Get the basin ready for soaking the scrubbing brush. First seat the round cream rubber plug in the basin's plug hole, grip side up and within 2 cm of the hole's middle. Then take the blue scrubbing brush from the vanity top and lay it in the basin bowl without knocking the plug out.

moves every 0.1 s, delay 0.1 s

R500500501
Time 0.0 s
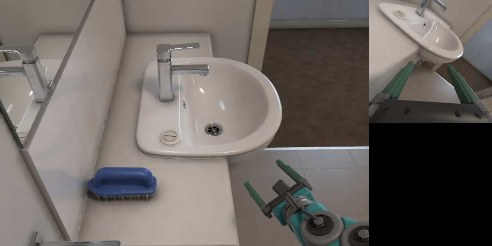C543 R546656374476538590582459539080e616602316

R498497503498501503500
R495492507495502507500
R492490510493503510500
R490489511491504513500
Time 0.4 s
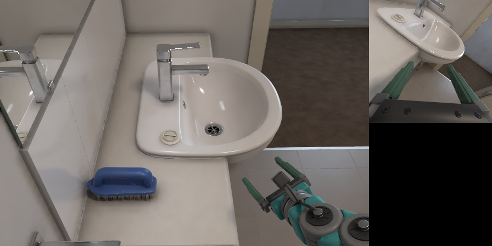C543 R544654376476540588586466539080e616602316

R490490512490505514500
R490491512490506514500
R489493510490505514500
R490494509490505514500
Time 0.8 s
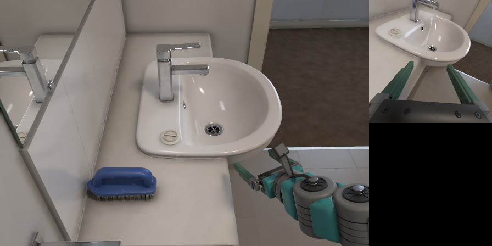C543 R539649381474548584594491534080e615598317

R491495509490506514500
R491494509490507513500
R491494508489507513500
R491496508489507513500
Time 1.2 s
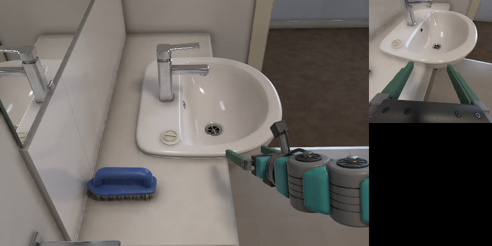C543 R535647385472556578596515523080e614595321

R491496508490508513500
R490496507490508513500
R491496507490508512500
R491497507490508511500
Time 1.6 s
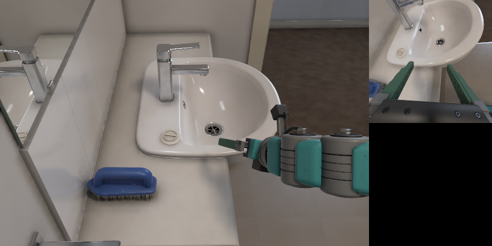C543 R531645388470563572593536507080e611593327

R491497507489509511500
R491497507489509511500
R491498507489509511500
R492497507490510511500
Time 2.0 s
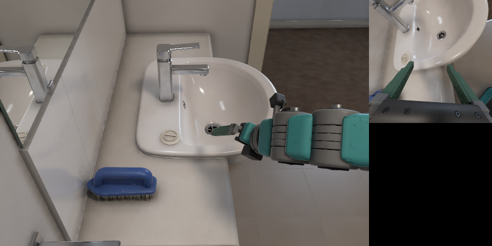C543 R527644391469570564585551486080e608591332

R492497506490510510500
R492498506489510509497e492498515
R491499507489511509500e491499516
R491498507489511509494e490498512
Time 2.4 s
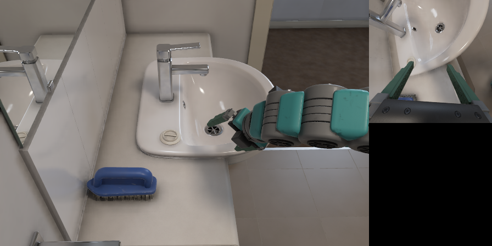C543 R523643394467575557572559464080e605590338

R492498506489511509500e490498510
R492498506489512508497
R491498506489512508500
R490499506489512508497
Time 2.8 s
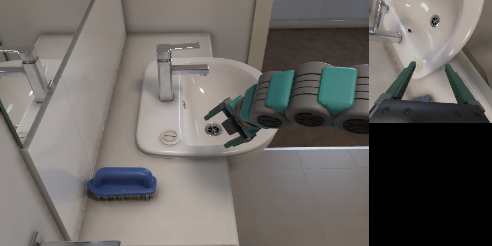C543 R519642396467581549556558441071e600590344

R491498507489512507500
R491498507489512507496
R491499506489512506500
R490498507489513506497
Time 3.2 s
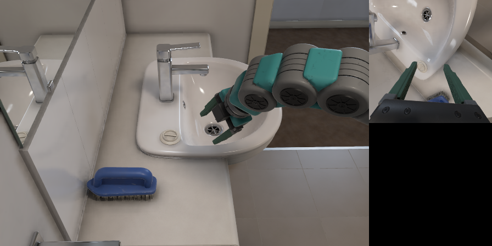C543 R514642399467585540537551422064e595589349

R490499506489513506500
R491500506489513505497
R490500507489513505500
R488500507489513505500
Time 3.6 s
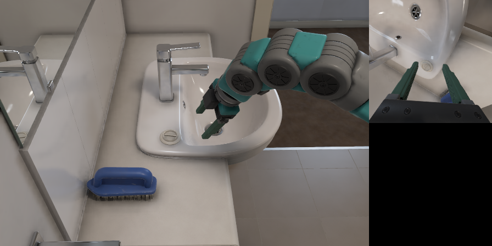C543 R509642402467589531516538409058e588589354

R489499507489513504500
R489502507489513503500
R487501508489514504500
R487502508489514503497
